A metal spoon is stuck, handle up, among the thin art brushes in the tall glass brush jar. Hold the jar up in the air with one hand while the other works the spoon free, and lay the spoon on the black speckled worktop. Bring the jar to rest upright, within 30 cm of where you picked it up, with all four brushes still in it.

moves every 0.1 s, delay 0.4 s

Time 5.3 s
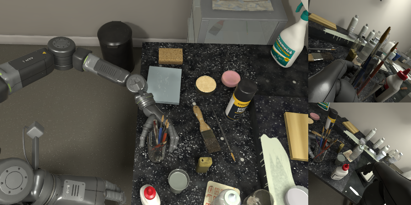C558 R469650282500600500600500502096t515488623i524605624m506606625r490540567l479539559e439619203 L505699333483537409402500518081t515501624i521407625m504405625r488405622l472402606e419677413

Lt500496500i500505500m500505500r500505500l500503501
Lt500496500i500505500m500505500r500505500l500505502
Lt500496500i501500500m500505500r500505500l500508501
Lt499500500i500499500m500505500r500505500
Lt500493500i500504500m500501500r500505500l500509500
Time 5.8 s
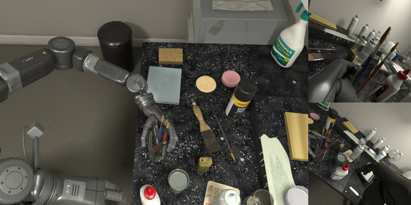C558 R469650282500600500600500502096t515488623i524605624m506606625r490540567l479539559e439619203 L505699333483537409402500518065t515494624i521415625m504413625r488413621l473406607e419677413

Lt501478498i499512499m500504499r500502500
Lt502463493i499519497m500508498r500504500
Lt503462492i499519497m500510498r500505499
Lt503462491i500521496m500512498l500502500
Rt500503501i500494501m500497500 Li500522496m500513498l500503500
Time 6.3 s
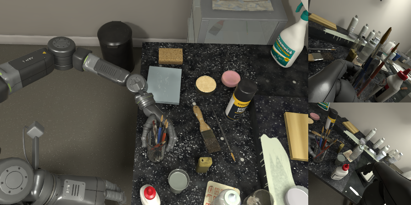C558 R469650282500600500600500502096t515488623i524605624m506606625r490540567l479539559e439619203 L505699333483537409402500518060t515493624i521418625m504418625r488420622l472417609e419677413

R499497501501502499500t500508501i500489501m500492500 L500498499t502463491
R499494504503503498500t500512501i500486501m500488500 L500496499500501500500
R499491508505505496500t500511500i500488500m500488500 L500493499
R499488511507508495500t500511500i500489500m500488500 L499490499
R499485515508510493500t500513500i500489500m500488500 L499486499
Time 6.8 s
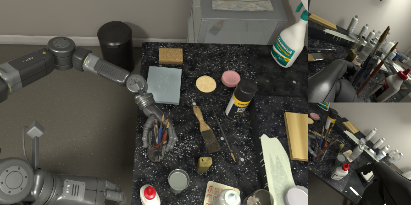C558 R469650282500600500600500502096t515488623i524604625m506606625r490540567l479539559e439619203 L505699333483537409402500518055t516489624i521419625m504418625r487419621l472422609e419677413

R500482518510511492500t500514500i500489500m500488500 L499485499
R501481519511512491500t500511500i500496500m500489500 L499483499
R501481519511513490500t500504500i500496500m500495500 L499483499500499500500
R501481519511513490500t500503500m500497500e493479519 L500482498
R502481519512513490500t500505499i500495499m500497499r500500499e490477518 L500483498
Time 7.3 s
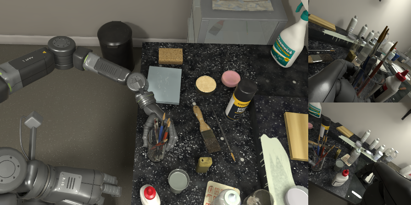C558 R470647286506600507600495493069t515504624i524586626m506589625r490540567l479539559e439616207 L506697333482537409402500519055t516489624i521419625m504418626r487419621l472423609e419676413

R502481518512512490500t500501500i500499500m500499500 L501481497
R503483517511512489500i500501500 L501482497500499500500
R504484517511512489500e496488521 L502481497
R505485516512511489500e490483520 L501481497500499500500
R506485514512510488500e490484519 L502479496500498499500
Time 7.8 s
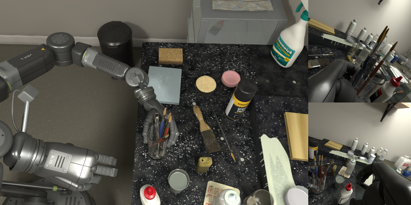C558 R472636298528593524592481466045t515517624i524576625m506577625r490540566l479539559e437607217 L506688332483537409402500518055t516489624i521419625m504418626r487419621l472423609e419672414

R507486513511510487500 L502478495
R508488511511510486500 L503477495501498500500t501463491m501513497
R511490509511509486500 L504476494501498500500e506484498
R514492505511508485500 L505475493500497500500e506483498
R516495501510507484500 L506474491500497500500e506483497
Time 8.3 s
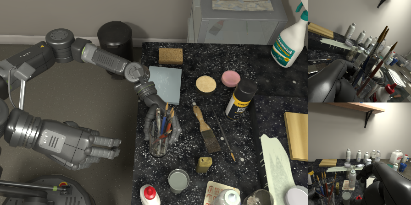C558 R476628308551579533578473444045t515517624i524577625m506577625r490540566l479539559e433600227 L507679331485537408401500516055t516489624i521419625m504418626r487419621l472423609e421668414

R518498498509506483500 L507472489500496500500
R520499496508505483500 L509469488500495499500
R523500496507504482500 L511469486500494500500
R525500497508504482500 L514467484500493500500
R526500499508505483500e514517513 L517465480500492500500
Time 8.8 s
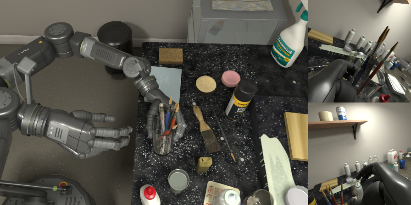C558 R484623312574556536560467427045t515517624i524577625m506577625r490540566l479539559e434599235 L510668328488537408401500512055t515489624i521419625m504418626r487419621l472423609e423660413

R526499500508506485500e514519516 L519465478500491500500
R524499502507505488500 L519468478500491499500
R519498504506504491500 L517474480500491499500
R512497504504502494500 L512480484500493500500e507475484
R507497502503502497500 L507486489500495500500e506481487
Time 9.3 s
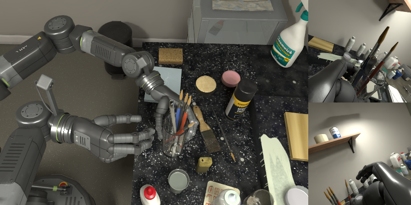C558 R496622311589528536545462419045t515517624i524577625m506577625r490540566l479539559e438604240 L516654322497537407400500503055t515489624i521419625m504418626r487419621l472423609e429649408

R503497500 L503492494e504490492
hold
hold
hold
hold
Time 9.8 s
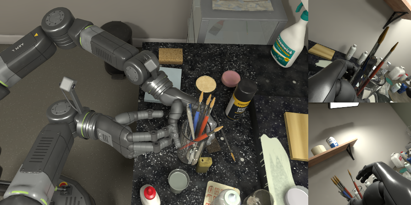C558 R507620313595509531532464412045t515517624i524577625m506577625r490540566l479539559e442610247 L526641312511537408401500488055t515489624i521419625m504418626r487419621l472423609e433635400

hold
hold
R498498497
hold
R498498498
hold
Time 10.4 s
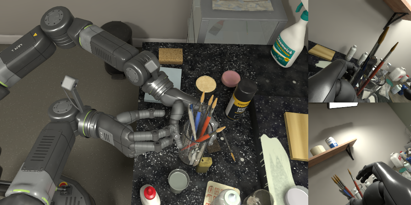C558 R508620313595509530531464412045t515517624i524577625m506577625r490540566l479539559e442610247 L527641312512537408401500487055t515489624i521419625m504418626r487419621l472423609e434634399

hold
R502499502501500500500t500504500i500496500m500496500
R506500505t500505500i500495500m500495500e506510506
R513501510502500501500t500505500i500495500m500495500e510518509 L499498499
R518501512503501502500t500504500i500495500m500495500e512524513 Lt503463491m500513497r501506500
R522498512t500504500i500495500m500495500e510523515
R521495509t500504500i500495500m500495500e505515512
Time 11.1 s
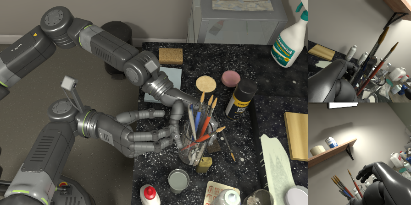C558 R508620313595509530531465412045t515517624i524577625m506577625r490540566l479539559e442610247 L527641312512537408401500487055t515489624i521419625m504418626r487419621l472423609e434634399

R516494506501500500500t500504500i500495500m500495500
R510495504t500504500i500495500m500495500
R505496502t500504500i500495500m500495500
Rt500505500i500495500m500495500
Rt500505500i500495500m500495500
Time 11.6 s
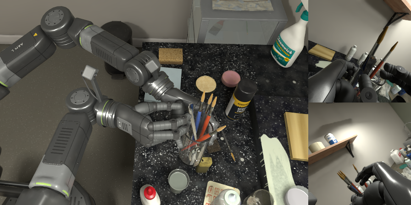C558 R518620319595510529531468410029t515524624i524568625m506568625r490540566l479539559e446619253 L527641312512537408401500487055t515489624i521419625m504418626r487419622l472423609e434634399

Rt500505500i500494500m500495500
Rt500505500i500494500m500495500
Rt499505500i500494500m500495500
Rt499505500i500494500m500495500
Rt500505500m500495500
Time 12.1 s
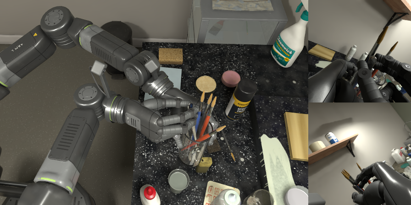C558 R521619321595510529531469410016t515530624i524561626m506561625r490540566l479539559e446620255 L527641312512537408401500487055t515489624i521419625m504418626r487419622l472423609e434634399

Rt500505500
Rt501505498i499496498m500498498
Rt501514495i498492497m500494496r500501498l500501498
Rt503521491i497489495m499491494r500500497
Rt503522490i497489495m499490494r500500497l501500497
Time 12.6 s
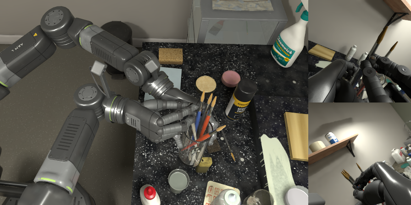C558 R521619321595510529531469410001t515537625i524552626m506553626r490540566l479539559e446620255 L527641312512537408401500487055t515489624i521419625m504418626r487419622l472423609e434634399

Rt503522491i496488495m499490495r500500497l501500498
Rr500500497l501501498
Rr500500497l500500498
Rr500500497l500500498
R499496498501500501500 L498500499
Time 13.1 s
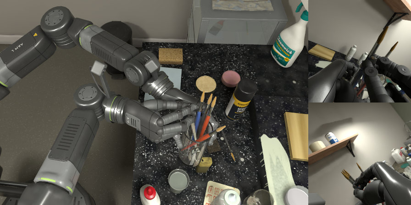C558 R521619320595510529531469410000t515539624i524551625m505552625r490540563l479540557e446620255 L527641312512537408401500487055t515489624i521419625m504418626r488419622l472423609e434634399

R499493497502500502500r500501497l500501498 L498503499
R499490496503500502500 L498507499501500501500
R499487496503500502500 L498510498
R500485496504500502500r500501499l500501498 L498511498
R501485496504500502500 L499509498
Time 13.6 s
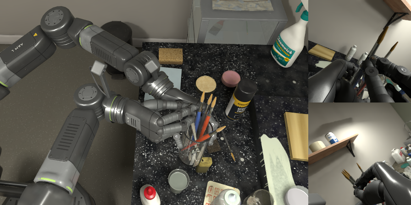C558 R521619320595510529531469410000t514539624i522551626m505552625r490540559l479540554e446620255 L527641312512537408401500487055t515489624i521419625m504418626r488419622l472423609e434634399

R500487496504500502500 L499507499
R500486496503500502500t503522491i499487495r499501499 L499508499
R500486496503500502500 L498508499
R500488496503500501500 L498507499
R499493497502500501500i496489495r500501499
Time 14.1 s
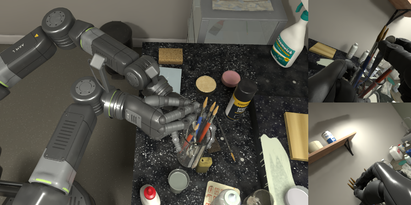C558 R522614319595512530532476408000t514539624i522551626m505551625r490541557l478541551e445618254 L527646312511538408401499487055t516489624i521419625m504418625r488419622l472423609e434636399

R499496498
L498498498
hold
L498499498
R499494497502500500500 L499503498500500499500
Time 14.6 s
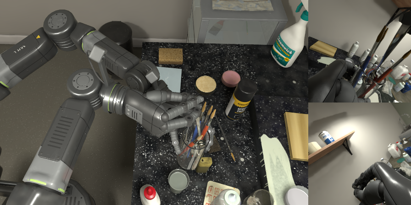C558 R523608318594514531533482407000t514539624i525550626m505552625r490542556l478542551e444616254 L527651312511538408401499487055t516489624i521419625m504418625r488419622l472423609e434638400

R500488496503500501500 L499508498
R501484495504500502500 L498511499
R501482495504500502500 L498511499
R501481494504500502500 L498513499
R501478493504500502500 L499515499
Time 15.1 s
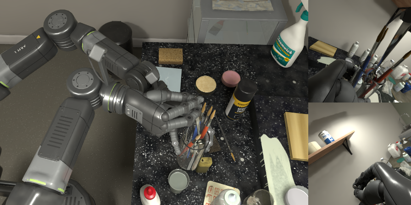C558 R523608318594514531533483407000t514539624i524551626m505552625r490543556l478542551e444616254 L527651311512538408401500487055t516489624i521419625m504418625r488419622l472423609e434638400

R501475492504500502500 L499516499
R500470493502499502500e489485502 L499516500
R493471495495496502500e488481496 L498513505500501500500
R485474497488493502500 L498509511500502500500
R480484498485491503500 L498508516500502500500
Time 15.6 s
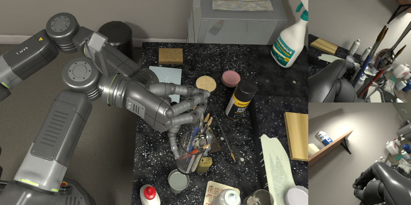C558 R524600316594515532534490406000t514539624i524551626m505552625r490543556l478542551e442613254 L527658311512537408401500487055t516489624i521419625m504418625r488419622l472423609e435641401

R478492499484490503500 L499507517500503499500
R478500499483491503500 L499506518500503499500t500462491
R477503499483491503500 L499506519500504500500
R477508500483491503500t505522491i496488495 L499505520500504500500
R477511501483491502500 L499505521500503500500
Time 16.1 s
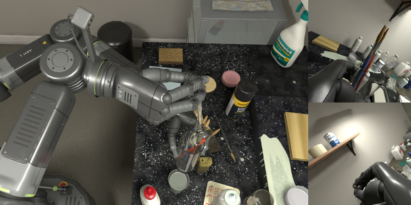C558 R521587314591522536540484410000t514539624i524550626m505552625r490543556l478542551e437604250 L527666315510537408401500489055t516489624i521419625m504418625r488419622l472423609e434650403

R479516503483490502500 L499505521500503500500
R482520505484490502500 L499504521500504500500e496510502
R486524507485489502500 L499505522500504500500e497509502
R488528509485488502500 L499504522500503500500e497508502
R490532511485488501500 L499506522500503500500t503463491m501513497e498509501
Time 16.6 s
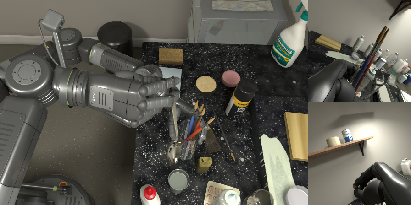C558 R508591315582540542557459428000t514539624i523551626m505551625r490543556l478542551e435600239 L527670326504537407400500496055t514489624i521419625m504418625r488419622l472423609e431661406

R491533512485487501500 L499504522500504500500
R493537513485487501500 L499504521500504500500
R495537514486487501500 L499504518500503500500
R496540516486486500500 L499504517500503500500
R497541516487486500500 L499505517501503500500
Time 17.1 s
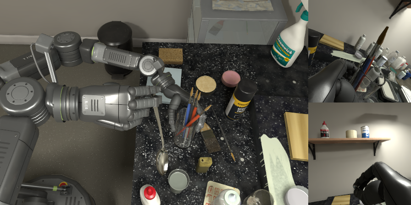C558 R501605320572554544570445455000t514539624i523551626m505551625r490543556l478542551e436601233 L527674338498537407400500502055t514489624i521419625m504418625r488419622l472423609e429665408

R498543517487486500500e514520503 L499504515500503500500
R499544518487486500500 L499504513500502500500
R500546519487486500500 L499504512500502500500
R501545519487486500500 L499503512500502499500
R501547519487486500500 L499504511500502499500
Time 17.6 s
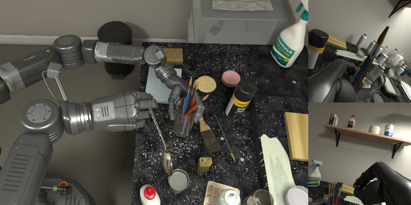C558 R499624328561565544577438485000t515539624i523551626m505551625r490543556l478542551e440607231 L527677348493537407400500507055t515489624i521419625m504418625r488419622l472423609e429668407

R502549519487486500500 L499505511501502500500
R502549520487486500500 L499505510501502500500
R502550520488486500500t503522491 L499505511500502500500
R501550519488486500500 L499507510500502500500
R501551519488487500500 L499507510500502500500
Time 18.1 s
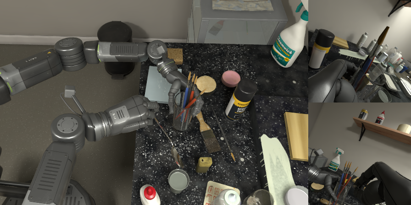C558 R500651339549577541576440522000t515539624i523551626m505551625r490543556l478542551e446617235 L527680356489537408401501512055t515489624i521419625m504418625r488419622l472423609e430670406

R502550518488488500500e507528522 L499507509500502500500t504462491r500506499
R501551517489488500500e510542520 L498508509
R501550515490489499500e509549514 L498510507501501500500
R501549514491490499500e506551515 L498511507501502500500
R500543511493492499500e503546513 L498510505
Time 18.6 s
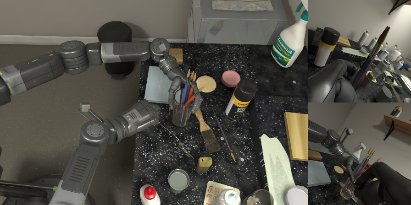C558 R501678349539586533567449553000t514539624i523551626m505551625r490543556l478542551e451627245 L527684361486537408401500515055t515489624i521419625m504418625r488419622l472423609e432671403

R500537507495495500500e500541510 L498509503
R499528504497497500500e499535507 L498508502
R499520502e498528505 L498505500
R499515500499499499500e498522503 L498505499
R499510499e498516502 L498503499
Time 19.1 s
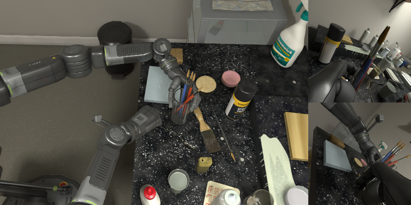C558 R502705358534591524556460573000t514539624i523551626m505551625r490543556l478542551e455650253 L527690366483537409402500518055t516489625i521419625m504418625r487419622l472423609e435672399

R499505499 L498501499
hold
hold
hold
hold
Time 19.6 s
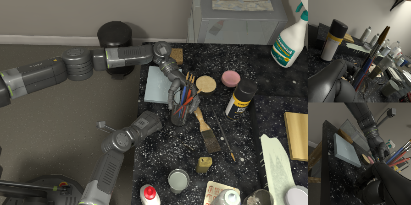C558 R502715359533592522553463576000t514539624i523551626m505551625r490543556l478542551e454664254 L527695367483537409402500518055t516489625i521419625m504418625r487419622l472423609e436673397

Lt501462491r501506499
Rt503522491m500492496 L497497498
hold
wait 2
Rt502516494i498490496m500493497
Rt501506498i500497499m500498499
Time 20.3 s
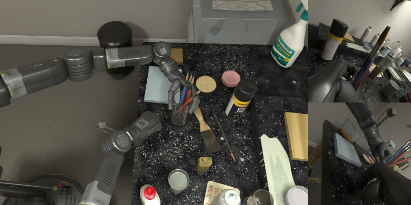C558 R502716359534592522553462576000t514539624i523551626m505551625r490543556l478542551e454664254 L527695367483537409402500518055t515489625i521419625m504418625r488419622l472423609e436673397

Rt500499500i500501500m500501500
R498498498t500499500i500501500
R497493497t500498500i499502500m500502500
R496487494t500498500i500502500m500502500e501500494
R493479491t500495500i500509501m500507500r500499501l500499501e502504488 L498500499
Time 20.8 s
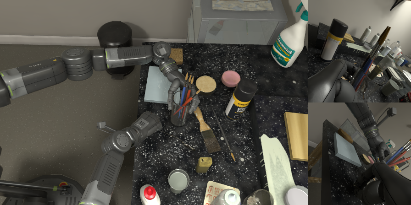C558 R502716359534592522553462576000t514539624i523552626m506552625r490543556l478542551e454664254 L527695367483537409402500518055t515489624i521419625m504418625r488419622l472423609e435673398

R490474488t501491500i500514500m500509500r500499502e503500484 L498503499500501500500
R488467484t501493500i500510499r500500505l500499504e504488480 L498505499
R486463481t501497500i501503499r500499504l501499504 L499503499
R485465481t500501500r500499507l501499506 L498502499
R486471484t500502500i501498500 L498502498
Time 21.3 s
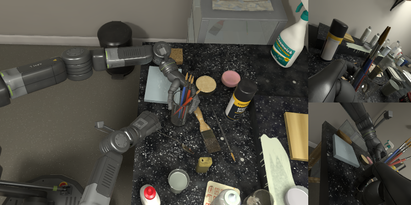C558 R501712357534592522553462576006t514535624i523556626m506555625r490542556l478541551e454664251 L527695367483537409402500518055t515489624i521419625m504418625r488419622l472423609e436673398

R489478488r500499505l500499504 L498501499
R492485491r500500502l500500502 L498500499
R496492495r500500501 L498499499
R498496498
hold
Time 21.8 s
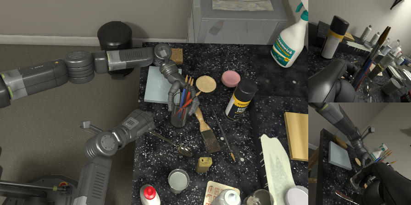C558 R494696349534591522553462576019t515529624i524564626m506563626r490541564l479539557e456656240 L527698367482537409402500519055t515489624i521419625m504418625r488419622l472423609e437674395

R499499499
hold
hold
hold
hold
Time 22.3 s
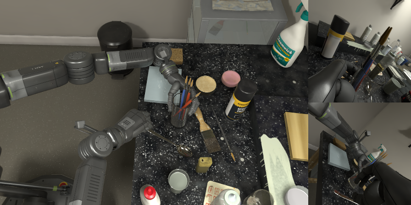C558 R492692347534592522553462576018t515530624i524564626m506563626r490540566l478539559e456653238 L527699367482537409402500519055t515489624i521419625m504418625r488419622l472423609e438674394

R500499500
hold
R499499499
hold
L498499499t501480498i499511499m500507499r500503500
Lt500501500i500501500m500501500r500501500
L498499499i500499500m500499500r500499500l500499500
Lt500501500i500498500m500498500r500498500l500498500
L498499499t500501500i500498500m500497500r500497500l500497500
Li500497500m500497500r500497500l500496500
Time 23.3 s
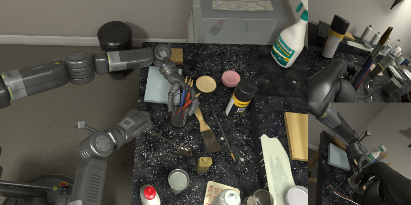C558 R493692347534592522553462576018t515530624i524564626m506563626r490540566l478539559e456653238 L527699367482537409402500519055t515489625i521419625m505418625r488419622l472423609e438674394

L498497501t499507500i500492500m500492500r500492500l500487499
L499495505t499511500i500487500m500488500r500487500l500484497
L498492510t500514500i500484500m500484500r500487500l500483495
L495488515t500514498i500485498m500485499r500484500l500486494e508487489
L489486520i500491498e499491502
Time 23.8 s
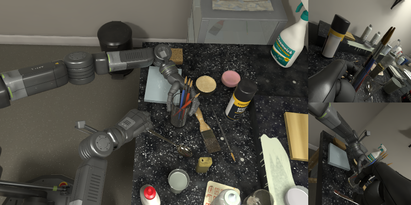C558 R493692347534592522553462576018t515530624i524564626m506563626r490540566l478539559e456654238 L527699367482537409402500519063t516493625i521416625m505414626r488416622l472419609e438674394

L484482524e487497518
L478480527e475501533
L472478528e468502539
L469478526e466501537
L470479521e469499529
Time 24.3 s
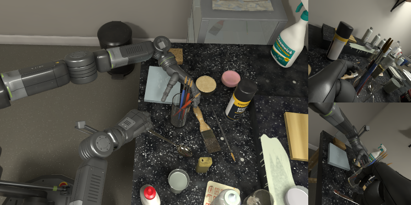C558 R493692347534592522553462576018t515530624i524564626m506563626r490540566l478539559e456653238 L525695376483537409402500519096t515511623i521395624m504394625r488394622l472397603e441670392

L473482517
L477485514
L482489511
L487491507
L491493504
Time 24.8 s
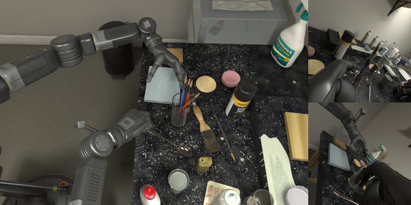C558 R492692347534592522553462576018t515530624i524564626m506563626r490540566l478539559e456653238 L512685389483538409402500519096t515512623i521394624m504394625r488394622l472397603e425670410

hold
hold
hold
hold
hold
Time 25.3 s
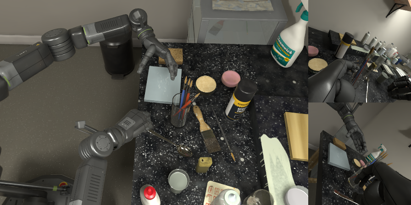C558 R493692347534592522553462576018t515530624i524564626m506563626r490540566l478539559e456653238 L505681394483537409402500519096t515512623i521394624m504394625r488394622l472397603e417669417

hold
L499499499
hold
hold
hold
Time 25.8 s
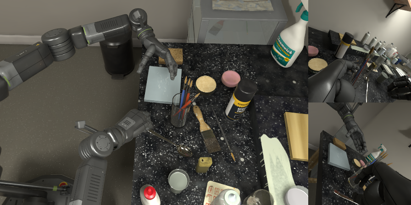C558 R493692347534592522553462576018t515530624i524564626m506563626r490540566l478539559e456653238 L505681394482537409402500519096t515512623i521394624m504394625r488394622l472397603e417669417

hold
hold
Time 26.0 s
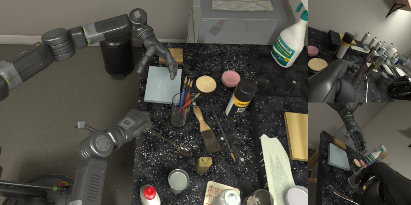C558 R493692347534592522553462576018t515530624i524564626m506563626r490540566l478539559e456653238 L505681394482537409402500519096t515512623i521394624m504394625r488394622l472397603e417669417

hold
hold
hold
hold
hold
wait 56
done
